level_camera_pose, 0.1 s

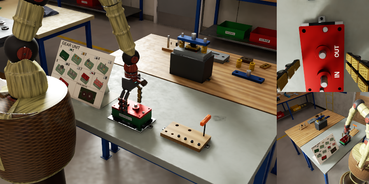R -33 902 1419, 1 100 0, -59 1 -80, 118. Base. Camera 981, 0 50 87, 100 0 0
R492726605501600500441501420118 B500500500

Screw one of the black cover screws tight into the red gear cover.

R492725605500600500441500420119
